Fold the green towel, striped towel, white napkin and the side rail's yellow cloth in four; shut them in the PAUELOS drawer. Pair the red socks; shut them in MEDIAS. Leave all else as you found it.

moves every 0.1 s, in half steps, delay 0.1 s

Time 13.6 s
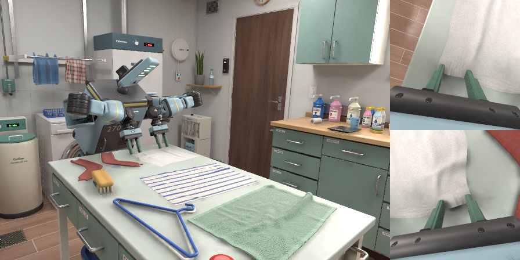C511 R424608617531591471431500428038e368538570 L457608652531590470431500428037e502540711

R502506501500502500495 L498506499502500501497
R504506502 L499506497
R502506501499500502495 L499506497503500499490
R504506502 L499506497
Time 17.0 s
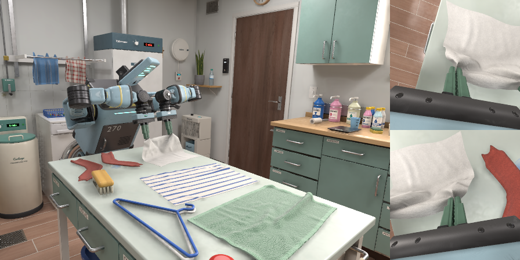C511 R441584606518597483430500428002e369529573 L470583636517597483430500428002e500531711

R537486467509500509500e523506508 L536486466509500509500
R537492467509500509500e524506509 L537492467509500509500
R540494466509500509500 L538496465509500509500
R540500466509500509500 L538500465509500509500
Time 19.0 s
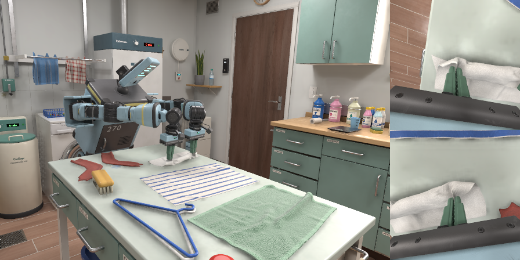C511 R471604579491599509430500428002e402550593 L500604608491599509430500429002e482551676

hold
L500500500
hold
R500498500 L500498500
R499488502 L498490504e505486509
R496476505 L496478505
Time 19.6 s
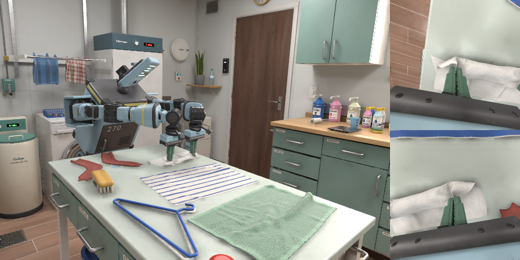C511 R471603579491599509430500428002e402550592 L500603608491599509430500429002e482549677

R491462509498502499500 L492462507498500499500
R488452512 L489452510
R485448513498502499500 L487448514498502499500
R485448513 L489448515
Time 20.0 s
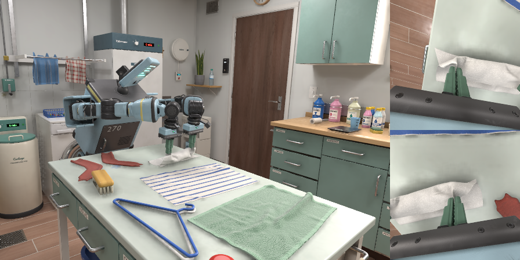C511 R469593581492599508429500429002e398544589 L498593610492599508430500429002e485544681

R487448514498500499500 L487448514498500499500
R486450516 L487450514498500499500
R486448516499502497500e482466492 L486450516
R484448515e483462494 L484450515500502500500
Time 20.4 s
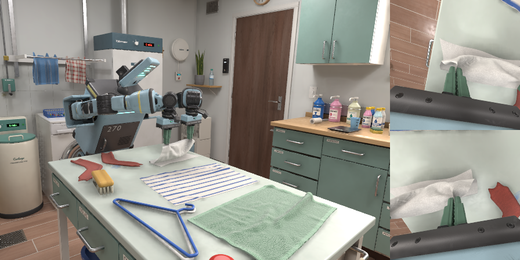C511 R466582584493600506429500430002e394537587 L495582613493600507429500429002e487538685

R484448515 L484448515
R484450515 L486450516498500499500
R484450515500500500500 L486450516e501468516
R484448515 L486448516500500500500e496466514
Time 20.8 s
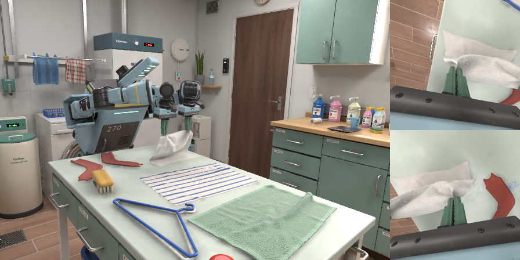C511 R463572587494600506429500430002e392532587 L492572616494600506429499429002e488534687

R484448515 L484448515
R484448517 L484448517
R484450517 L484450517
R484450517 L485450517e492466512
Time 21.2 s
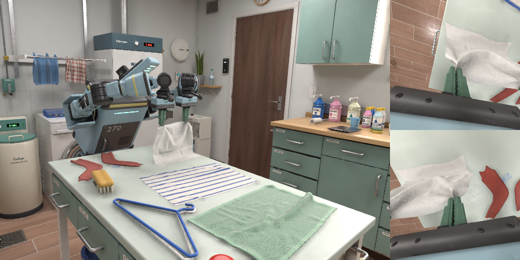C511 R459560591494600506429500430002e389525587 L488560620494600506429500430002e487526690

R483450518 L485450519e489458515
R480450519 L482450520e490462517
R477454520 L479454521
R477456522 L478456523
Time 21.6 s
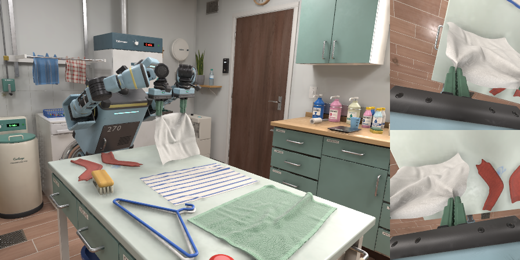C511 R456550595494600506429500430002e387521588 L485550624494600506429500430002e485520693

R476458524 L475458526
R474460528 L474460528
R472462531 L471460529
R471464530 L471464530
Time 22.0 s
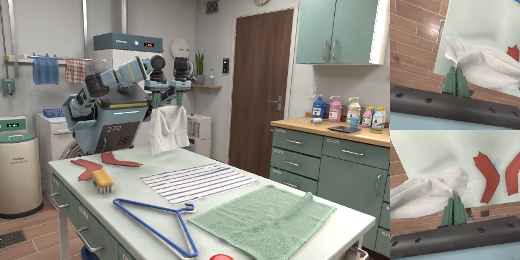C511 R449540601494600506429500430002e383515589 L479540630494600506429500430002e485514698

R468468531 L468468531
R468472531 L467474533e501480527
R472482527 L473482529
R479490521 L479488521
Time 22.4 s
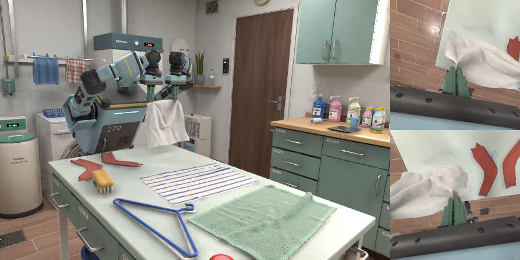C511 R443534608494600506429500430002e379512588 L472534637494600506429500430002e485510703

R491496511e491490500 L489496510
hold
R500500500
hold
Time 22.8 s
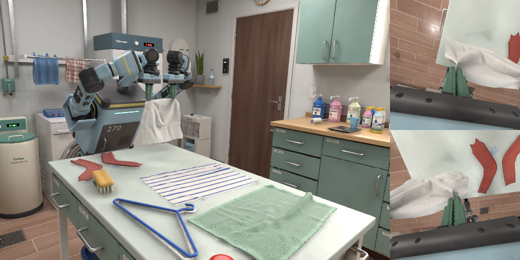C511 R441534609494600506429500430002e378511588 L471534638493600506429500430002e486510704

hold
hold
hold
hold
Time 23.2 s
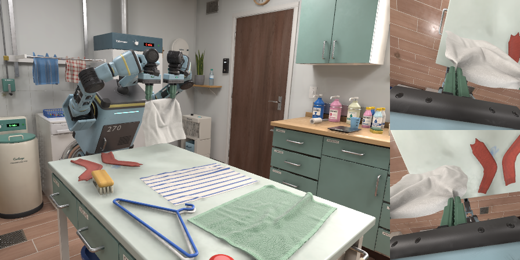C511 R441534609494600506429500430002e378511588 L471534638493600506429500430002e486510704

R500502500
R496508498 L499508497
R494516495500502500500 L496516494
R494528489 L497528488
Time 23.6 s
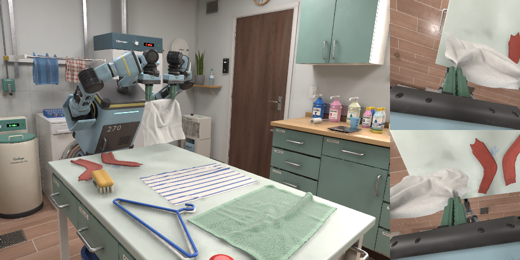C511 R441535609494600506428500430002e377511587 L470535638494600506429500430002e486510704

R494536484500502500500 L497536483500502500500
R499538482 L501540478
R505538480500502500500 L506538478500502500500
R507536479 L510536478
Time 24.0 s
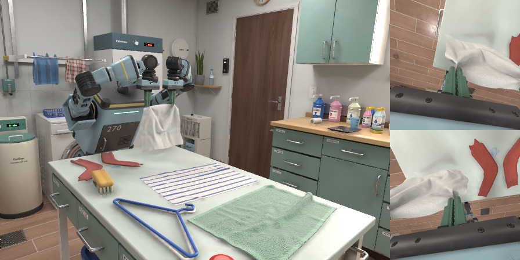C511 R441543605494600506428500431002e375516583 L470543633494600506428500431002e487514701

R512534479 L515534478
R517532477 L520530476
R522528475 L522528475
R524526476 L524526476e496508485
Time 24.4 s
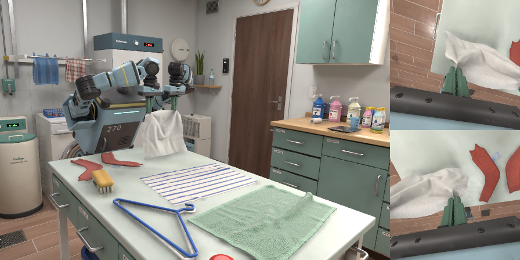C511 R443550601494600506427500431002e376519581 L474549629493600506428500431002e488517698

R524526476 L524526476
R524526476 L524524476
R527526475 L524526476
R527526475 L526528477499500497500
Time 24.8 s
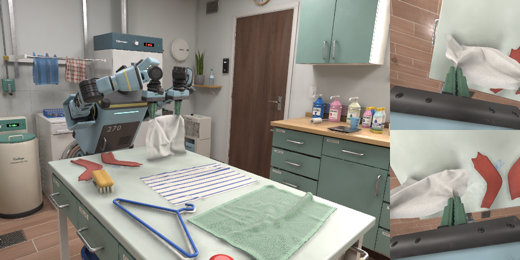C511 R449556595494600506427500431002e380523582 L480556623494600506428500431002e487521694

R524528476498500499500e513506506 L524528476
R522528475e511508505 L522528475
R522526475497500497500 L522528475496500498500
R523528473 L525528474
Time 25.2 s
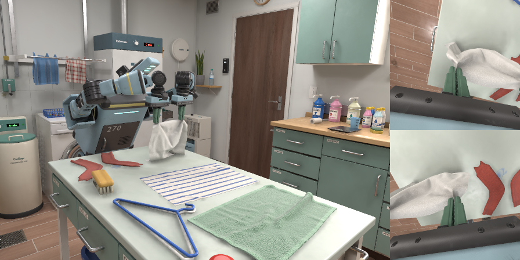C511 R455562589495600505428500431002e384526583 L485562618495600505428500431002e486525690

R524528476497500497500 L524526476
R524528476 L524528476499500497500
R522528475 L522528475497500497500
R523528473498500499500 L522528475
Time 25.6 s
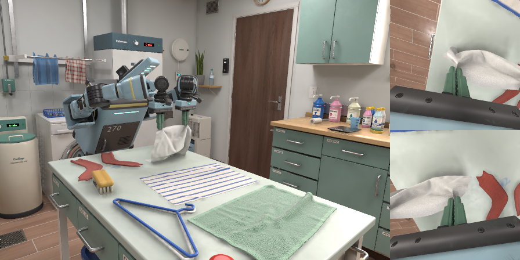C511 R459567585496600504428500431002e386529584 L490567613496600504428500431002e485528686

R525528474496500498500 L525528474496500498500
R524528476497500497500 L525528474
R523528478497500497500 L522528475499502497500
R522530475 L522528477499502497500
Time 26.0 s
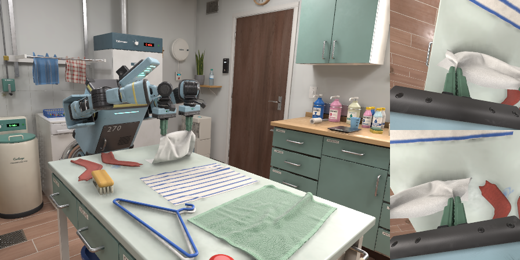C511 R464574579497600503428500431002e390532585 L495574608497600502428499431002e482532681

R522532475496500498500 L522530477497500497500
R521532479497500497500 L521532479495500496500
R516532483495500496500 L517534482495500496500
R504530495493500492500 L504530495493500492500e524500520
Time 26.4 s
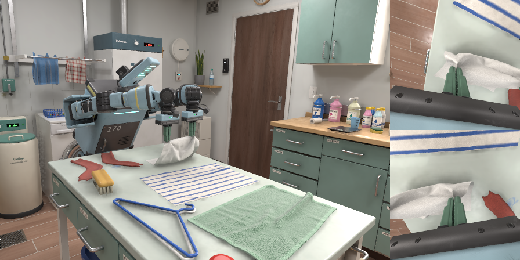C511 R469582574499600500428500431002e395537588 L500581603500600500428500431002e478537676

R491526509489500491500 L491526509490500489500
R479520521489500491500 L480520524489500491500
R474516528493500492500 L476516529490500493500
R471512529494500493500 L474512528492500494500
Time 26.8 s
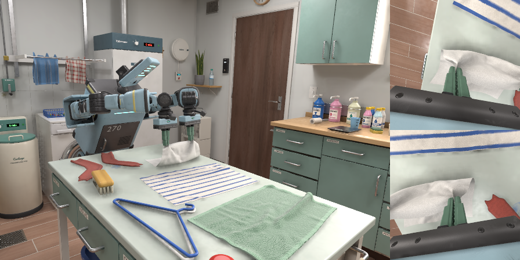C511 R467586577506600493428499431002e388537582 L497586606507600494428500431002e486536684

R471512529493500492500 L472512527494500495500
R472514527493500492500 L473514529494500493500
R472516527494500493500 L473518529493500492500
R474518528494500495500e475494486 L476520529492502494500e518494533
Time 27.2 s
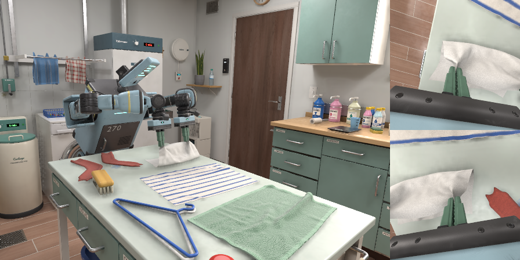C511 R460589584512598487428500431002e378537575 L490589613513598487428500431002e494535696

R475520526494502495500e476494489 L478520525494502495500
R476524524495500496500 L478522525495500496500
R477524522495500496500 L478524525495500496500
R480520519495500496500 L482520520495500496500
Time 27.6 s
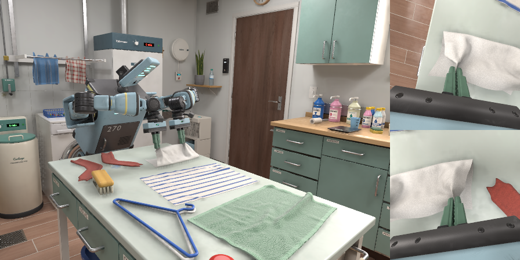C511 R455593589516597483428500431002e375536573 L486593617516597483428500431002e496534700

R484516515 L486516516497500497500
R492510507498500499500 L491510509
L497504503500500500500
hold
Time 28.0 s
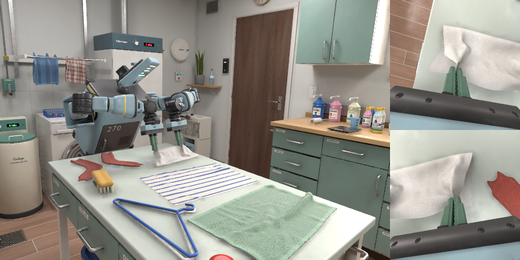C511 R453596591518597481428500431002e373537572 L483596620518597481428500431002e498535703

R499500502
hold
R500500500
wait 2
R500504504498500499500 L501504503498500499500
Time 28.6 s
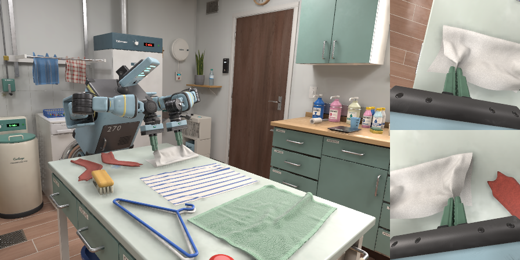C511 R453596592518597481428500431002e373537572 L483596620518597481428500431002e498535703

R500508509497502497500 L501510507497500497500
R500514513495502496500 L503516512494502493500
R500518515493502492500 L501518516493502492500
R499522517491502491500 L501522516491502491500
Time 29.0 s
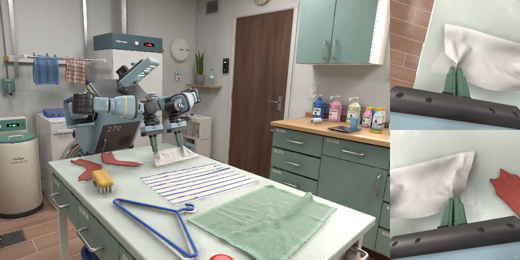C511 R453598594520596478427500432002e373538572 L483598622521595478427500431002e499535704

R500524515489502491500 L500524513491502491500e509502519
R499526511491500491500 L499526511491502491500
R499526506493500492500 L499526506493502492500
R499524502494500495500 L498526504494500495500
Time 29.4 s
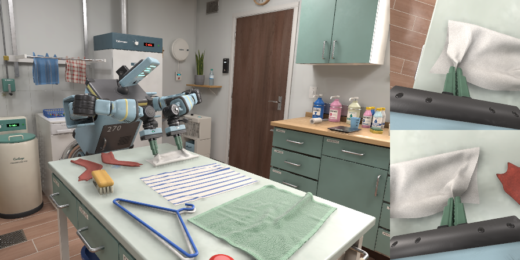C511 R453604597527592471426500432002e374540572 L483605625527592471426501432002e501537708

R499518502495500496500 L499518502495500496500
R498510499
R498504499
hold
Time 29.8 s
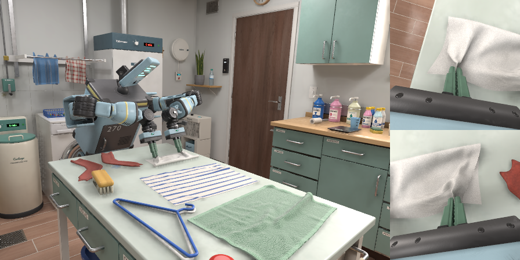C511 R452606597529591469426500432002e375541572 L483607625529591469426501432002e501539708

L500502500
hold
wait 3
L500502500
R500502500500500500510 L500504500500500500510
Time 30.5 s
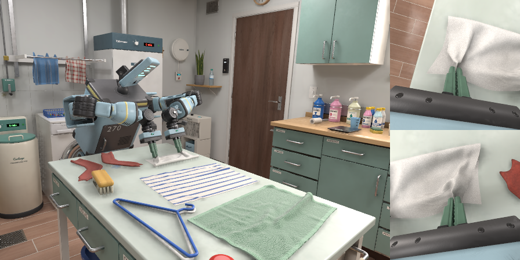C511 R452606597529591469426500432002e375541572 L483607625529591469426501432002e501539708

R499502497500500500507 L502504501500500500507
R495502496500500500506 L505502503500500500507
R494500495 L506500505
R495500496500500500510 L505500504500500500508
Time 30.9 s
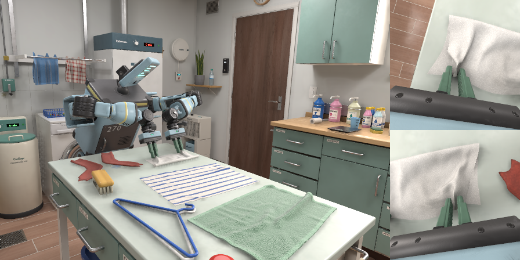C511 R452607596529591469426500432015e374541572 L484608626529591469426501432014e501539709

R495502496 L505502504
R495502496499500502507 L505504504500500500507
R495502496 L505504504
R495502496500500500507 L505504504500500500507
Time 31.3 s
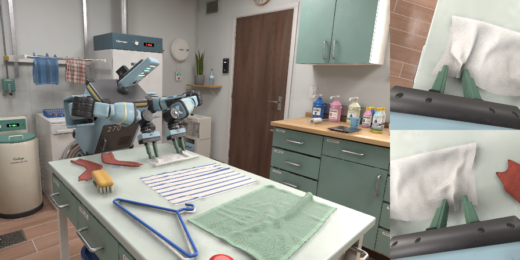C511 R451607596528591469426500432029e373541571 L485608627529591469426500432029e502539710

R495504496 L506504505
R495504496500500500507 L505502504500500500507
R495504496 L506502505
R495504496500500500507 L506504505500500500507
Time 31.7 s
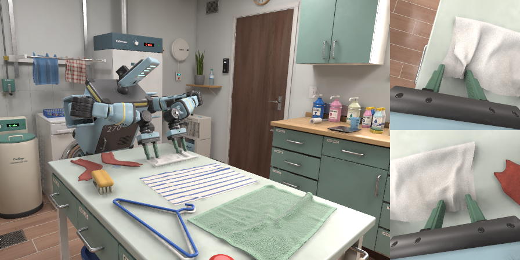C511 R450608595529591469426500432043e372542571 L486608628529590469426500432043e502540712

R496504494 L506502505
R494502493 L505502504
hold
L504502502
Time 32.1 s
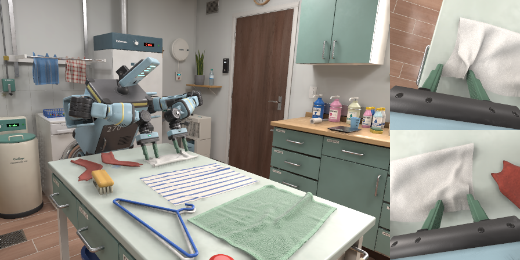C511 R449608594529591469426500432050e371542570 L486608628529590468426500432050e503540713

hold
hold
L500500500500500500493
L500498500
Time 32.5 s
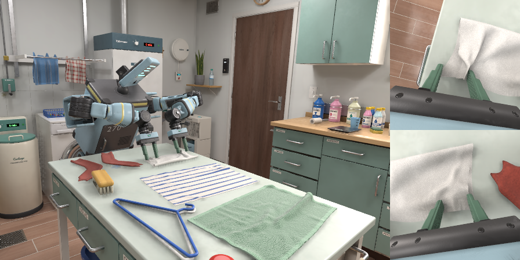C511 R449608594529591469426500432050e370542570 L487608629529590468426500432044e503540713

L500496500
L499492497503500499500
L497492497503500499466
L495496496
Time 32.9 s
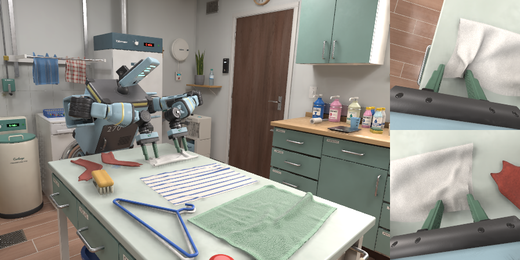C511 R449608594529591469426500432050e370542570 L486607628529591469426501432029e503539713

R500504500 L495498496
L494500493
L494500493
L494500495
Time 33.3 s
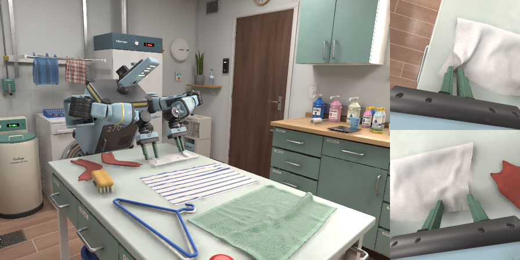C511 R449608594529590469426500432050e370542570 L485606627529591469426501432009e502539711

L494500495
L493502492
L494500493
L494500495
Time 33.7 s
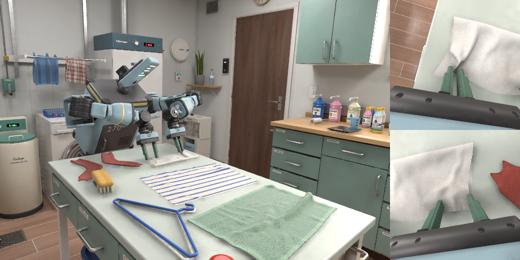C511 R449608594529590469426500432050e370542570 L484607626529591469426501432009e502539709

L495500496
L497502497
hold
hold
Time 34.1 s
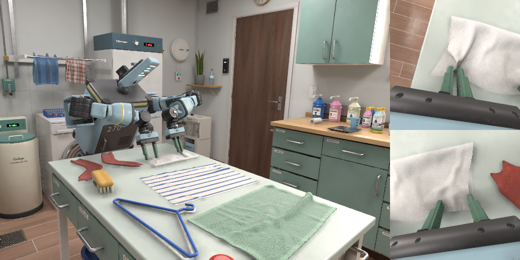C511 R449608594529590469426500432050e370542570 L483607625529591469426501432009e501539709

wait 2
L500502500
L500504500
L500506500
L500506500
L500506500
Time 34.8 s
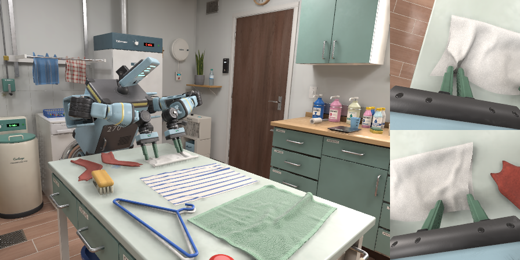C511 R449608594529590469426500432050e370542570 L483607625529591469426501432009e501540709

L500506500
L501506498
L500506500
L500506500
hold
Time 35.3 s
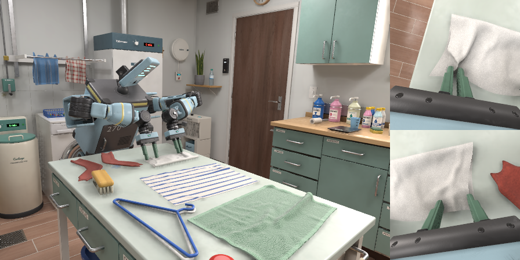C511 R449608594529590468426500432050e370542570 L483608625529591469426500432009e501540708

L500506500500500500500
L500506500500500500505
L504506502
L505506504502500501505
L505506504
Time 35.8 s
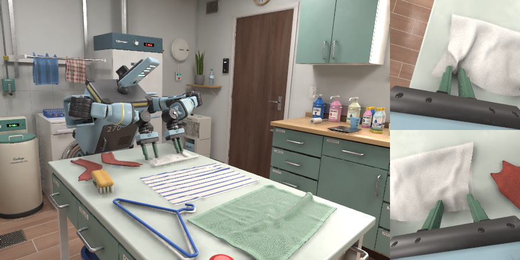C511 R449608594529590468426500432050e370542570 L483608626529590469427500432019e502540709

L505504504500500500505
L505504504
L505506503502500501506
L505506503
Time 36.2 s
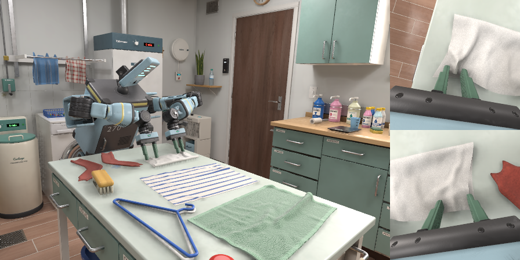C511 R449608594529590469426500432050e370542570 L484608626529590468426500432024e502541710

L505506504500500500505
L506506505
L506506505503500499505
L506506505
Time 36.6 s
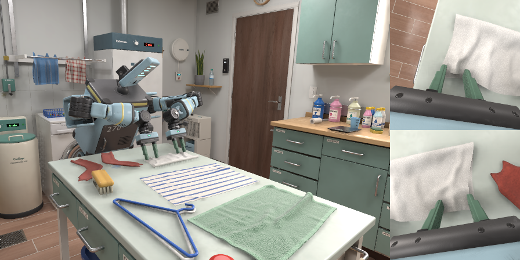C511 R449608594529590469426500432050e370542570 L485608627528590468426499432035e503541711

L506506505502500501505
L506506505
L507506503501500498505
L505506504
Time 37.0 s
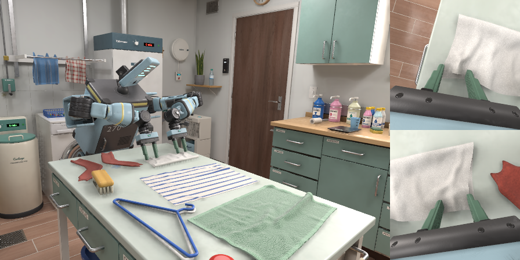C511 R449608594529590468426500432050e370542570 L486608628528591468426499432050e503541713

L505506504
hold
hold
hold
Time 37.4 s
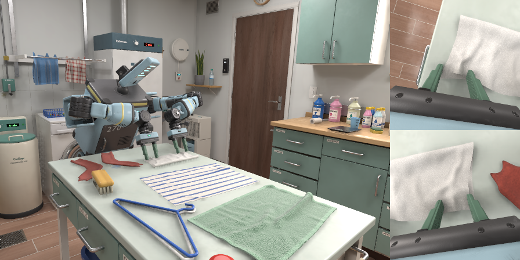C511 R449608594529590469426500432050e370542570 L486608628529590468426500432050e503541713

R500492500 L502496501
R501484498504500502505 L502486501503500499505
R507480490510502507500 L500478500497500497500
R511482481516504514500 L498480499492500494500
R519484473519504515500 L498484499491500491500
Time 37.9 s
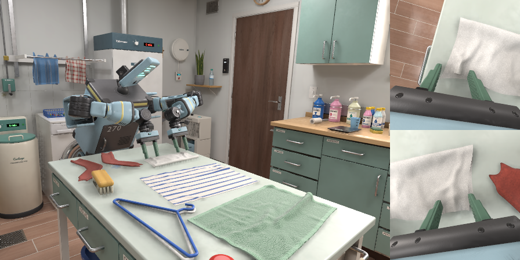C511 R449605593526592471426500433055e370541570 L486606628530590468426500432055e503540713

R525488470517504515500 L498488499493498492500
R528490467516504514500 L494488499493500492500
R532488469516504514500 L494488499493500492500
R534492478517504515500 L490492498492500494500
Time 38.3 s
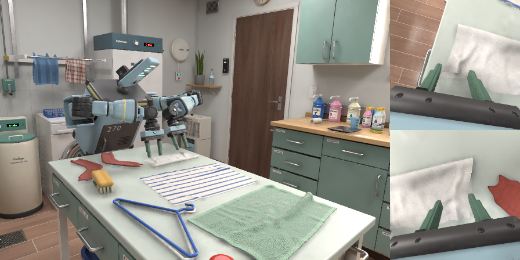C511 R455602585514598485424500435055e375542572 L485602628536585462426501432055e503538714

R538494489517504515500 L485494493492502494500
R542498500514504513500 L479498484495504496500e493494481
R546498510509504509500 L473500472497506497500e488494468
R546502515506504505500 L468502463499508497500e485496460
